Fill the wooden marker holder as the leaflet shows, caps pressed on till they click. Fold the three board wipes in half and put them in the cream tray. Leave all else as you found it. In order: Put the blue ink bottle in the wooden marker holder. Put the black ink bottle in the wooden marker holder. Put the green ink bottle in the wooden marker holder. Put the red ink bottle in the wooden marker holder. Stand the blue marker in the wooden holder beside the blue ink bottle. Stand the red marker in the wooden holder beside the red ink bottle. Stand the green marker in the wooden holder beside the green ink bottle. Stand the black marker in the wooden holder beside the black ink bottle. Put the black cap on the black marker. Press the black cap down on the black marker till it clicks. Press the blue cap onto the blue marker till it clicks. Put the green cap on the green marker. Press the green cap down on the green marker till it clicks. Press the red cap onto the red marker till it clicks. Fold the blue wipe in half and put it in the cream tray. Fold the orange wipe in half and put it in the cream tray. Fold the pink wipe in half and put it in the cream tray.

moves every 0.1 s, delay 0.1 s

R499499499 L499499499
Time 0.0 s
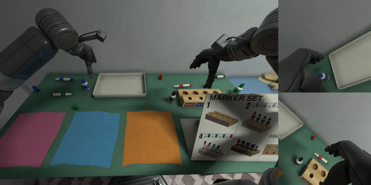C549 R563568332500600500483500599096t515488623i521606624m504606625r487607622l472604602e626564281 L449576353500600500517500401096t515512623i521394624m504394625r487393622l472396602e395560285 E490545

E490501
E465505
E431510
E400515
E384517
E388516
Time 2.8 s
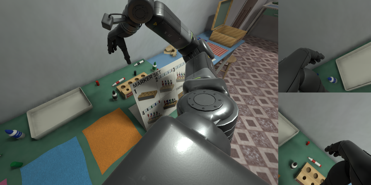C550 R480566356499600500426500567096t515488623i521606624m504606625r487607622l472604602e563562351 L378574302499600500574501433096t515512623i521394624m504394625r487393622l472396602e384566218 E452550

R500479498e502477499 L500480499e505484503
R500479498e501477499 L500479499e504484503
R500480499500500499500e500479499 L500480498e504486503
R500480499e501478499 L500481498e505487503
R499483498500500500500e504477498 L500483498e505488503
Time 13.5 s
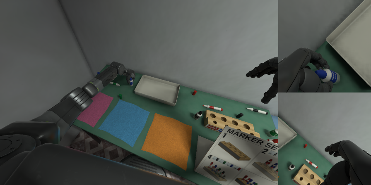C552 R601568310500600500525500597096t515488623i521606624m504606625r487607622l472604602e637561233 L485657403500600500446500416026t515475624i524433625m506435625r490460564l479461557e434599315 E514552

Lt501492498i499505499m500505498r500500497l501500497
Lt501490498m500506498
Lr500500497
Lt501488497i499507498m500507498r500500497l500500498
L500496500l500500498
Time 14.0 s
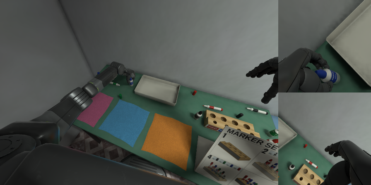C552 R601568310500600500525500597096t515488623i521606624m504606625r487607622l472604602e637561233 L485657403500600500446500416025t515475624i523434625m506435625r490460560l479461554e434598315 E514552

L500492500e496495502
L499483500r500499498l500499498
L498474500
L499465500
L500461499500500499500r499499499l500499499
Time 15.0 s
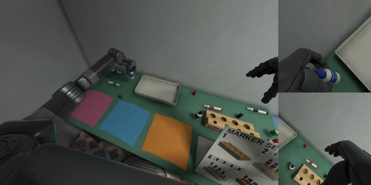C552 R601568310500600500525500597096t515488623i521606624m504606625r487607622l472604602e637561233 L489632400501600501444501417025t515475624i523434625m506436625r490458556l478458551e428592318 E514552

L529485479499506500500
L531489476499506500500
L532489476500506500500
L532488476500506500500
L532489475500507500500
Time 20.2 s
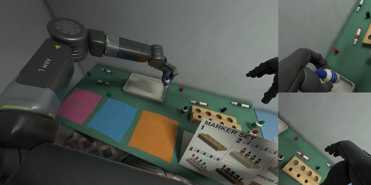C552 R601568310500600500525500597096t515488623i521606624m504606625r487607622l472604602e640561231 L542614362501600500419501442024t515475624i524435625m506436625r490457556l478458551e452541330 E514552

B495441485
B494441485
B494442485
B495444485
B496448486
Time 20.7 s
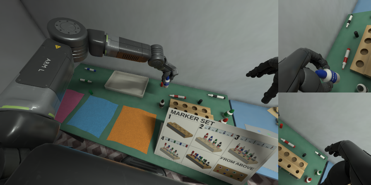C552 R601569310500600500525500597096t515488623i521606624m504606625r487607622l472604602e639561232 L542614362500600500419500442024t515475624i524435625m506436625r490457556l478458551e451541331 E514552

B496452488
B496459490
Lt503483496m499508497 B497465492
B498474493
B499482495
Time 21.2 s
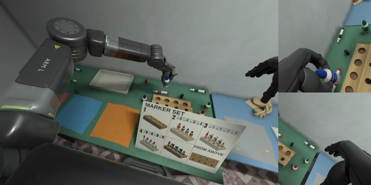C552 R600568310500600500524500597096t515488623i521606624m504606625r487607622l472604602e636561234 L541614362500600500419500442024t515475624i524435625m506436625r490457556l478458551e448541331 E514552

B499491498
hold
hold
hold
hold
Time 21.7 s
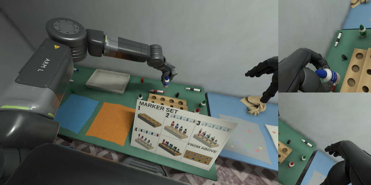C552 R601568310500600500524500597096t515488623i521606624m504606625r487607622l472604602e637561234 L542614362501600500419501441024t516474624i524434625m505436625r490457556l478458551e448541331 E514552

hold
R500499499 L500499499t501484496i499509497 E496500
E478500
E452500
E432500
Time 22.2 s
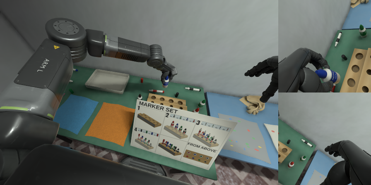C552 R598568315500600500520500598096t515488623i521606624m504606625r487607622l472604602e636561239 L536614364501600500421500438024t516474624i524434625m505436625r490457556l478458551e444541329 E512552

E432500
E453500
R500499498
hold
hold
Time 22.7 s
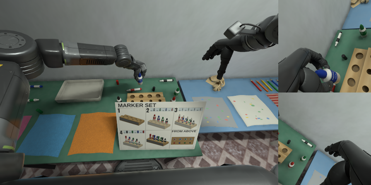C552 R572568337500600500494500600096t515488623i521606624m504606625r487607622l472604602e629561274 L500614368501600500440500420024t516474624i524434625m505436625r490457556l478458551e421541310 E496552

Lt500484496
hold
hold
L500501499
L500504499
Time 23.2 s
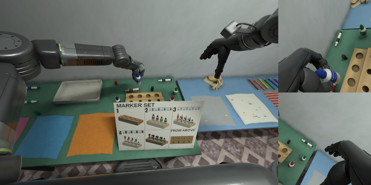C552 R572568337500600500493500600096t515488623i521606624m504606625r487607622l472604602e629561275 L500614368501600500441500419024t515474624i524435625m505436625r490457556l478458551e420541310 E496552

L501509499499501500500
L501514499499502500500
L502518499499503501500
L501521499499503501500
L502522500498503501500
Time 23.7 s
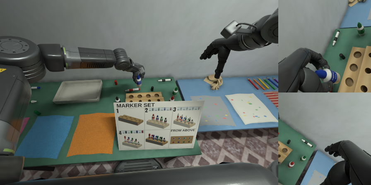C552 R572568337500600500493500600096t515488623i521606624m504606625r487607622l472604602e629561275 L501621368500600499439499421024t515474624i524435625m505436625r490457556l478458551e422546311 E496552

L502523500
L502522500499502500500e509513503
L501522499499502501500
L501522499499502501500
L502523499499502500500
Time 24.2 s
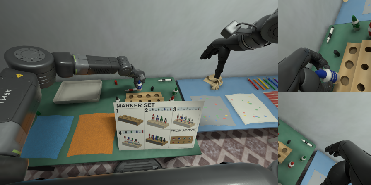C552 R572568337500600500493500600096t515488623i521606624m504606625r487607622l472604602e629561275 L502633369498600496436496424024t515474624i524435625m505436625r490457556l478458551e426553312 E496552

L500523499
L500522500500501500500
L500520499
L500517499
L499513499500500500500
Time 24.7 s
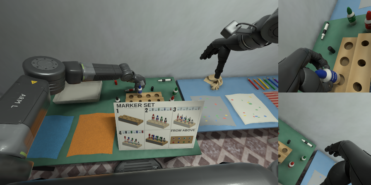C552 R572568337500600500493500600096t515488623i521606624m504606625r487607622l472604602e629561275 L502643369498600495434495425024t515474624i524435625m505436625r490457556l478458551e429560312 E496552

L499507499
L499503499
hold
L499499499
hold
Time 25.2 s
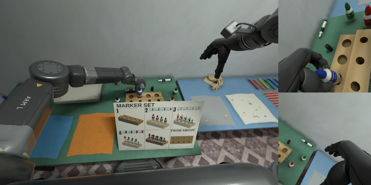C552 R572568337500600500493500600096t515488623i521606624m504606625r487607622l472604602e629561275 L502647369498600495434495425024t515474624i524435625m505436625r490457556l478458551e430563312 E496552

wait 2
L499499499
L499500499
L499502499e504499501
L499503499
L499504499
L499505498
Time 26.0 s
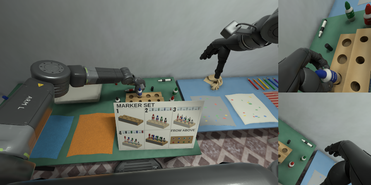C552 R572568337500600500493500600096t515488623i521606624m504606625r487607622l472604602e629561275 L502649369498600495434495425024t515474624i524435625m505436625r490457556l478458551e430563312 E496552

L500505498
L499504499
L499504499
L499504499
L499505499
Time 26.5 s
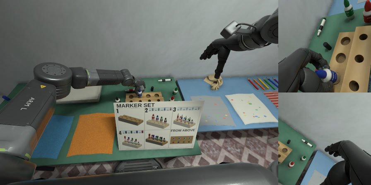C552 R572568337500600500493500600096t515488623i521606624m504606625r487607622l472604602e629561275 L502652369498600495434495425024t515474624i524435625m505436625r490457556l478458551e431565312 E496552

L499505499
L499504499
L499504499
L499504499
L499505499
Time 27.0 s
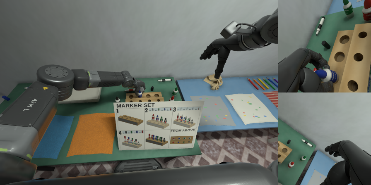C552 R572568337500600500493500600096t515488623i521606624m504606625r487607622l472604602e629561275 L502655369498600495434495425024t515474624i524435625m505436625r490457556l478458551e432567312 E496552

L499504499
L499502499
L499498499
hold
hold
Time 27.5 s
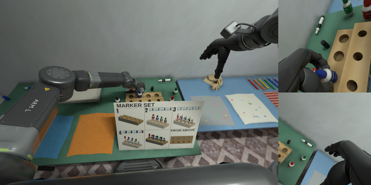C552 R572568337500600500493500600096t515488623i521606624m504606625r487607622l472604602e629561275 L502655369498600495434495425024t515475624i524435625m505436625r490457556l478458551e432568312 E496552

L499499499
hold
hold
Lt501490498i499506499m500504499
Lt500498500i500501500m500501500
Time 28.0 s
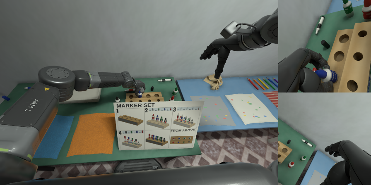C552 R572568337500600500493500600096t515488623i521606624m504606625r487607622l472604602e629561275 L502655369498600495434495425024t515475624i524435625m505436625r490457556l478458551e432568312 E496552

Lt500501500i500499500m500499500
Lt500501500i500498500m500498500
Lt500502500i500498500m500498500
Lt500502500i500497500m500497500
Lt500505500i500495500m500493500r500502502l500501502
